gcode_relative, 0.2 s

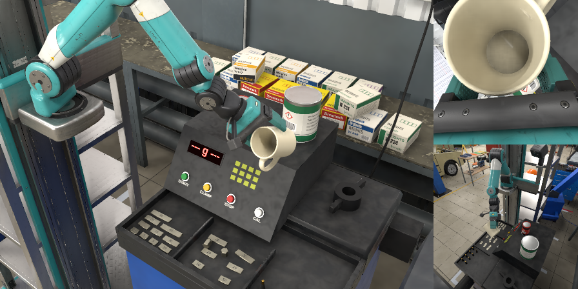R 746 132 371, 64 44 -63, -56 -29 -78, 76. Camera 1184 -689 1021, -48 65 -59, 81 59 -1

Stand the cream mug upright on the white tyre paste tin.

G91 G1 X-6.3 Y27.8 Z23.3 A-9.6 B-2.9 C10.9 S66.0
